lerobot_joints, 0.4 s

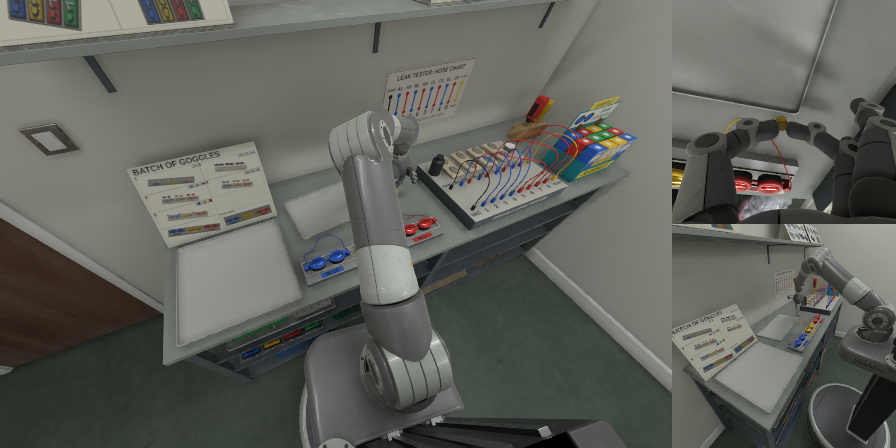R joints -4 52 -43 80 17 65 2, 675 -270 898, 6 -11 -99, 45 -88 12, 8, tips 0 -18 158, 30 95 176, 0 13 160, -30 98 175. Torso joints 728. Base. Camera 13 138 1591, 61 -15 -78, -24 -97 0
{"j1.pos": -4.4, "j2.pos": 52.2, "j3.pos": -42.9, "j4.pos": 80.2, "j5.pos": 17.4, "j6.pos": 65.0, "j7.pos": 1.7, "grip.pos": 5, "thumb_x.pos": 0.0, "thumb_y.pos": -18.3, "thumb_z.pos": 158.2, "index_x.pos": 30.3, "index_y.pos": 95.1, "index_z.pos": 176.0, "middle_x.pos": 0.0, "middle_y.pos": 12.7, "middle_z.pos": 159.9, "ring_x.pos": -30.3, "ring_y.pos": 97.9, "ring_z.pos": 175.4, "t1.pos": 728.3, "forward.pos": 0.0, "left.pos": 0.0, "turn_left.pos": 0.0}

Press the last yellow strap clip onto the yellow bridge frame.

{"j1.pos": -11.6, "j2.pos": 37.9, "j3.pos": -40.6, "j4.pos": 100.2, "j5.pos": 15.1, "j6.pos": 54.2, "j7.pos": -9.9, "grip.pos": 0, "thumb_x.pos": 0.0, "thumb_y.pos": -13.2, "thumb_z.pos": 155.1, "index_x.pos": 30.3, "index_y.pos": 94.8, "index_z.pos": 176.1, "middle_x.pos": 0.0, "middle_y.pos": 4.7, "middle_z.pos": 155.9, "ring_x.pos": -30.3, "ring_y.pos": 97.5, "ring_z.pos": 175.6, "t1.pos": 728.2, "forward.pos": 0.0, "left.pos": 0.0, "turn_left.pos": 0.0}
